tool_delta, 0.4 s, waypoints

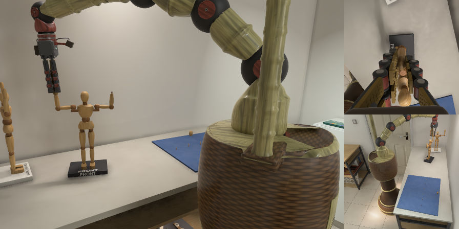R -463 152 1022, 6 100 2, -23 -1 97, 12. Base. Camera 1341, 1 24 97, 100 -3 0

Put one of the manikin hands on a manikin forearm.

R500500500499499499514 B500499500
